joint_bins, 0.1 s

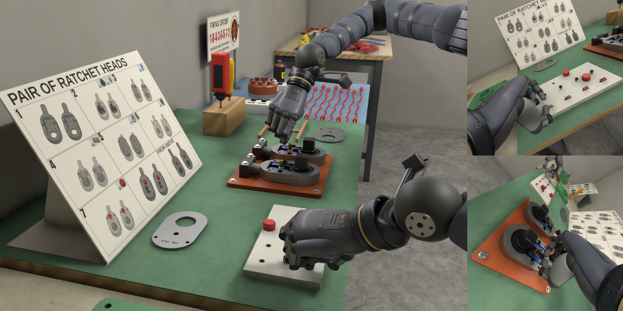R joints 105 72 -121 116 96 -32 -34, 494 -254 45, 25 -6 -97, 39 92 5, 0, tips 18 38 106, 19 56 108, 6 44 74, -10 40 66, -22 39 60. L joints 34 62 -43 110 74 -40 14, 531 208 27, 6 -38 -92, -89 40 -22, 4, tips 18 -33 106, 18 -61 108, 6 -43 74, -10 -40 66, -22 -39 60. Torso joints 680. Base. Camera 681 778 422, -6 -93 -37, -100 6 0

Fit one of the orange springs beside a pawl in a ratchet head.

128 128 128 128 128 128 128 0 128 128 128 128 128 128 128 128 128 128 128 128 128 128 128 126 127 128 131 117 129 140 11 128 128 128 128 128 128 128 128 128 128 128 128 128 128 128 128 128 128 128
